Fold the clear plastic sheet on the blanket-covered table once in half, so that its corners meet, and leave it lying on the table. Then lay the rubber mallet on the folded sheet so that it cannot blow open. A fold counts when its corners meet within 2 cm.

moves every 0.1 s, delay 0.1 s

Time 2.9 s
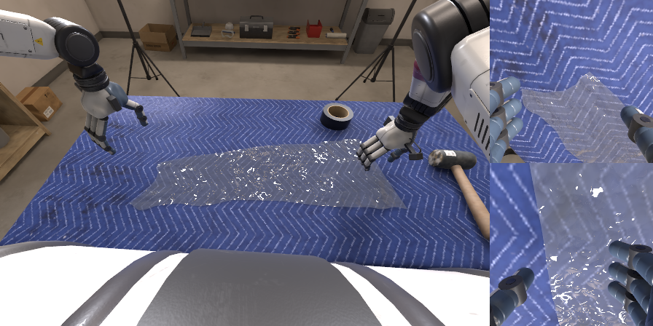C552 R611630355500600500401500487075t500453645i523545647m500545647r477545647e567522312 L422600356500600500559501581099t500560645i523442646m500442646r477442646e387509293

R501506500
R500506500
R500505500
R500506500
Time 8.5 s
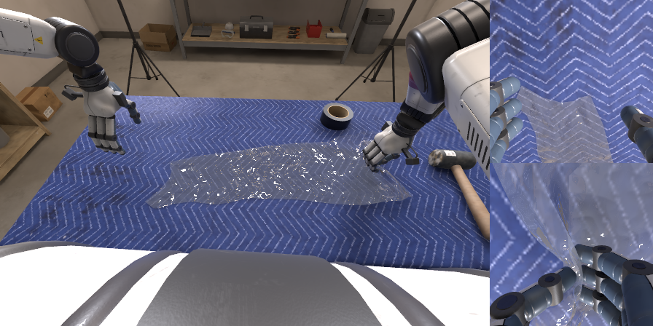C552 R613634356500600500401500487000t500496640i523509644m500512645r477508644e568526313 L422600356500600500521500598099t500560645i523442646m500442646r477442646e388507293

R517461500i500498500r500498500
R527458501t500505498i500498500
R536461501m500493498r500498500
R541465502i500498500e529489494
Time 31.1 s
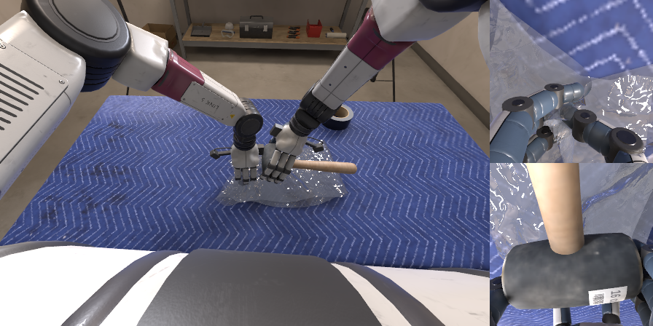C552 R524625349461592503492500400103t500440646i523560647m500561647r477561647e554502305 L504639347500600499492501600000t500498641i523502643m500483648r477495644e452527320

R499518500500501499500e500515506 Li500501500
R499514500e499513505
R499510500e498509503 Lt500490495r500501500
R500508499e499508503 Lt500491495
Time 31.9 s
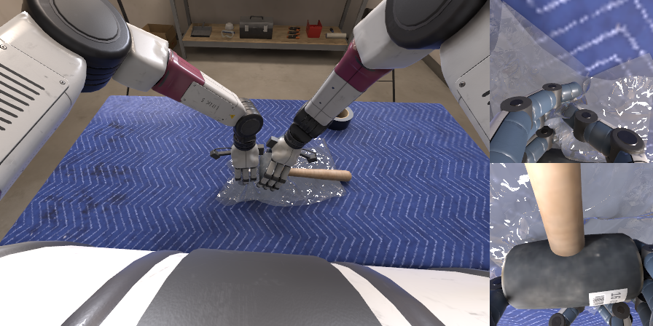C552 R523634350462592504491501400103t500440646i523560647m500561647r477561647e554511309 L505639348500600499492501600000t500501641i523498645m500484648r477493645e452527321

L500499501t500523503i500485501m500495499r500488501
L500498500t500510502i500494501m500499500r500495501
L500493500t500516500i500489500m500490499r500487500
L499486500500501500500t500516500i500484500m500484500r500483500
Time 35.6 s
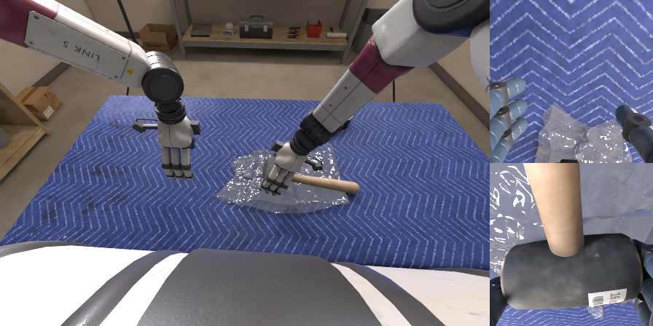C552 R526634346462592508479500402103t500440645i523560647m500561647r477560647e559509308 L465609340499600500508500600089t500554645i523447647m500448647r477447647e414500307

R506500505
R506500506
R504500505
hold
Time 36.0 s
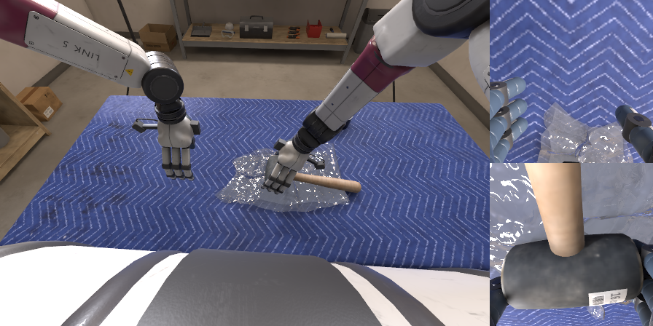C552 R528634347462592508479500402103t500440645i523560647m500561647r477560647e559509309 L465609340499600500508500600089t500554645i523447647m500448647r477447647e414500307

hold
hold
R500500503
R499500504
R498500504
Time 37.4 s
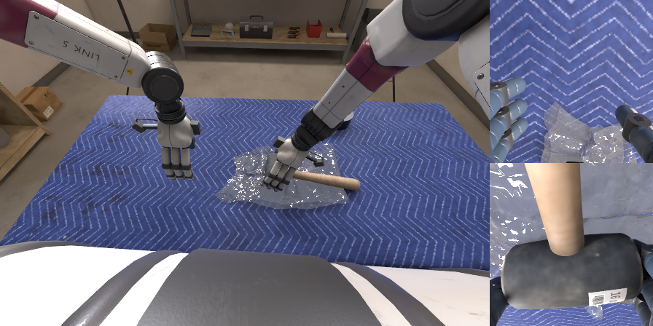C552 R528634349463592508479500402103t500440645i523560647m500561647r477560647e557509309 L465609340499600500508500600089t500554645i523447647m500448647r477447647e414500307

Rt500507501i500496501m500495501r500495501
R500500500t500499500i500501500m500501500r500501500
Rt500498500i500502500m500502500r500502500
Rt500497500i500503500m500503500r500503500
Rt500496500i500504500m500504500r500504500
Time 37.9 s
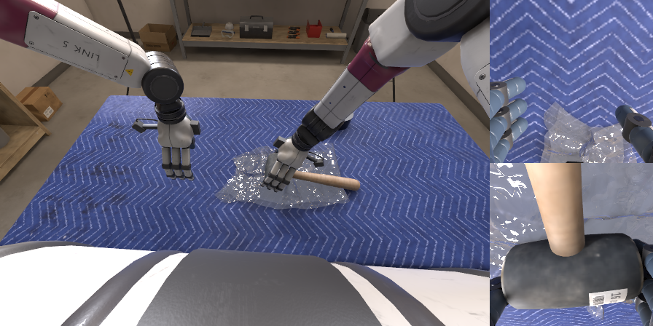C552 R528634349462592508479500402107t500438645i523562647m500563647r477562647e558510309 L465609340499600500508500600089t500554645i523447647m500448647r477447647e414500307

Rt500489500i500508500m500509500r500509500
Rt500489500i500509500m500509500r500506500
Ri500508500r500507500
Rt500495500i500504500
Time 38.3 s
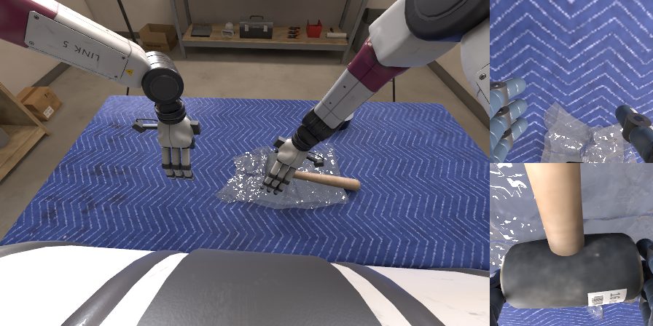C552 R528634349462592508479500402126t500428645i523572647m500573647r477571647e558510309 L465609340499600500508500600089t500554645i523447647m500448647r477447647e414500307

hold
Rt500499500
hold
hold
hold
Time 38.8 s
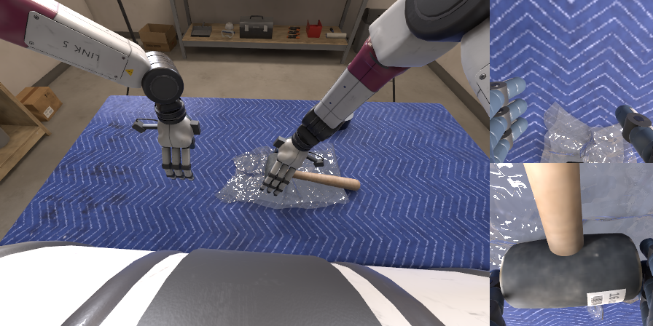C552 R528634349462592508479500402126t500424645i523574646m500574647r477574647e558510309 L465609340499600500508500600089t500554645i523447647m500448647r477447647e414500307

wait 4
R502495500
R505487499
R510475498
R515466497
R521460498
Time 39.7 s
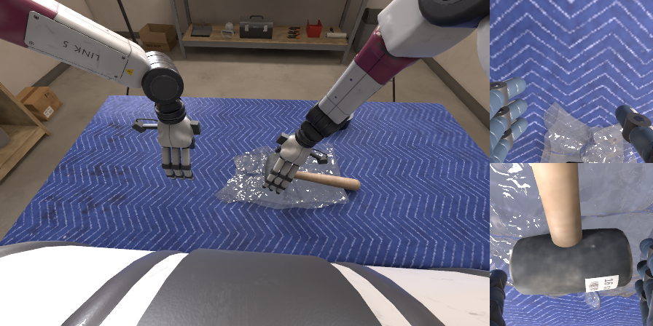C552 R530629349462592508479500402126t500424645i523574647m500574647r477574647e559505307 L465609340499600500508500600089t500554645i523447647m500448647r477447647e414500307

R527458498500499500500
R535461500e515472484
R542468503e520479487
R548476506e522487491
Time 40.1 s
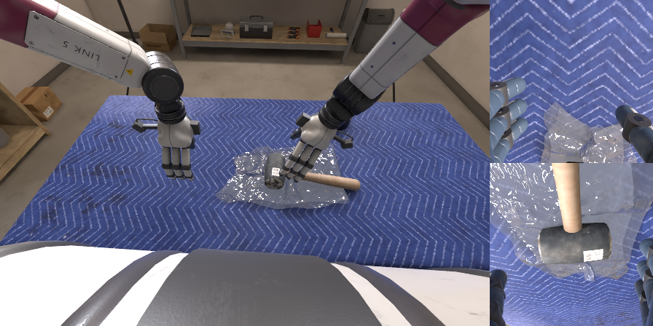C552 R541611348462592509479501402126t500424645i523574647m500574647r477574647e563491300 L465609340499600500508500600089t500554645i523447647m500448647r477447647e414500307

R551482508e524495495
R548487508
R543489507
R535491505
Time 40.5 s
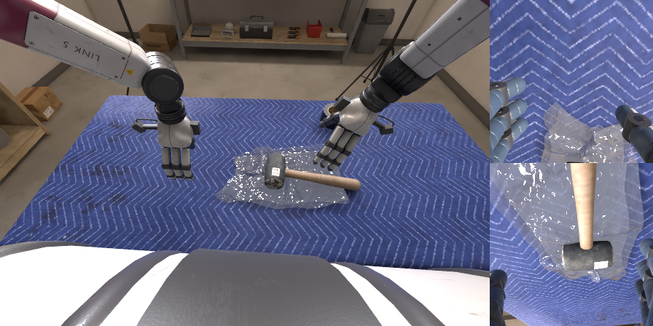C552 R562603351462592508479500402126t500424645i523574647m500574647r477574647e573487297 L465609340499600500508500600089t500554645i523447647m500448647r477447647e414500307

R526493504
R515497503
R506499501
hold
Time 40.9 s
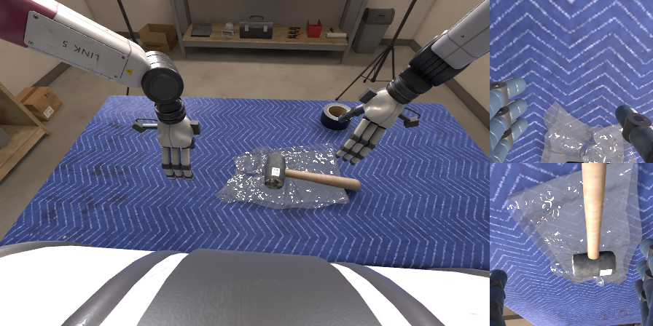C552 R573600352462592508480500402126t500424645i523574647m500574647r477574647e578488296 L465609340499600500508500600089t500554645i523447647m500448647r477447647e414500307

hold
hold
hold
hold
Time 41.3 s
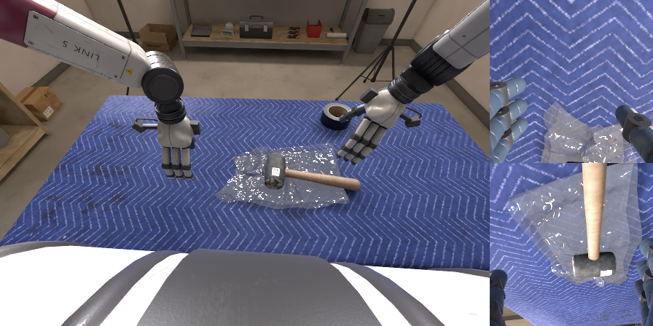C552 R574600352462592508480500402126t500424645i523574647m500574647r477574647e578488296 L465609340499600500508500600089t500554645i523447647m500448647r477447647e414500307

hold
hold
hold
hold
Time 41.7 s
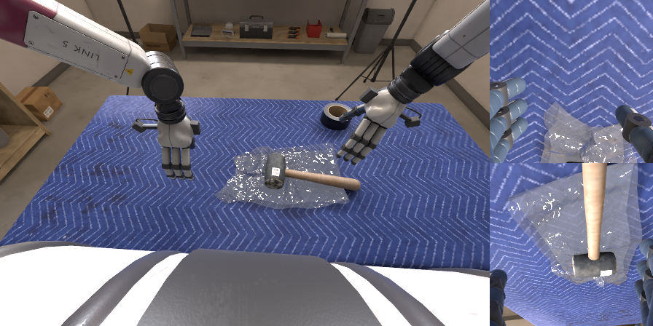C552 R573600352462592508479500402126t500424645i523574647m500574647r477574647e578488296 L465609340499600500508500600089t500554645i523447647m500448647r477447647e414500307

hold
hold
hold
hold
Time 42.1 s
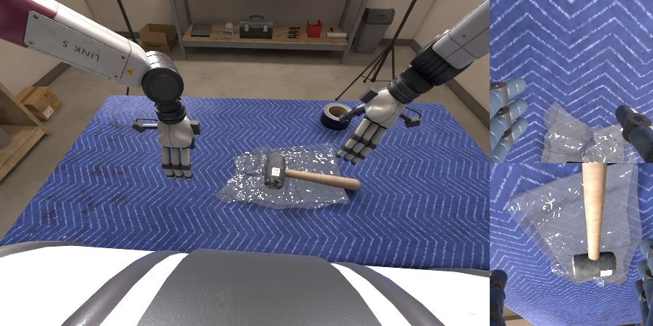C552 R573600352462592508479500402126t500424645i523574647m500574647r477574647e578488296 L465609340499600500508500600089t500554645i523447647m500448647r477447647e414500307

done
